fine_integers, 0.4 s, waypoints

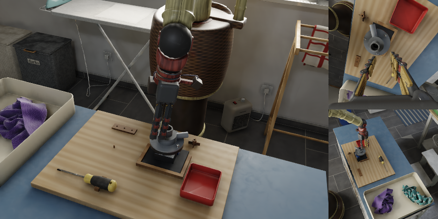R 649 153 180, 1 -13 -99, 85 52 -6, 46. Camera 1292 458 759, -74 -33 -59, -44 90 4
64915,15269,17959,14943,26754,-1705,4591

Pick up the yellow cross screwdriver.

75570,12035,12778,17097,21416,-5121,4593
